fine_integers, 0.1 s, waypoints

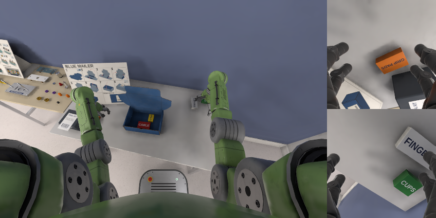R 569 -285 78, 0 -1 -100, 87 50 0, 123, tips 18 -70 147, 18 69 147, -18 69 146, -18 -69 146. L 478 421 77, 5 13 -99, -82 57 3, 97, tips 19 56 147, 18 -57 147, -18 -56 147, -18 56 147. Base. Head 0 58. Camera 102 0 786, 53 0 -85, 0 -100 0
56934,-28495,7825,15770,27165,-93,12301,1842,-6965,14663,1842,6935,14653,-1842,6931,14647,-1842,-6930,14649,47795,42087,7696,-14087,26904,1385,9687,1872,5631,14696,1842,-5656,14699,-1842,-5647,14688,-1842,5641,14664,0,0,0,-2,10124

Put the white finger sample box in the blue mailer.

59817,-26440,6943,18823,25088,-4,12203,1842,-6958,14667,1842,6927,14660,-1842,6924,14654,-1842,-6922,14656,48007,44697,6859,-16759,25015,1785,9723,1868,5648,14693,1842,-5691,14695,-1842,-5681,14684,-1842,5675,14659,37,-77,5,-25,10108
